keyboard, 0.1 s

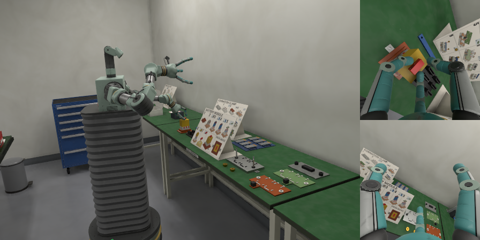R 39 117 1708, 88 7 47, 47 -3 -88, 142, tips 0 -82 147, 71 41 147, -71 41 147. L 4 568 2386, 60 77 23, 72 -64 27, 34, tips 0 25 146, 22 -12 148, -22 -12 148. Base. Camera 1504, -1 24 97, 100 6 0

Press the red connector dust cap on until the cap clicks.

L> x1
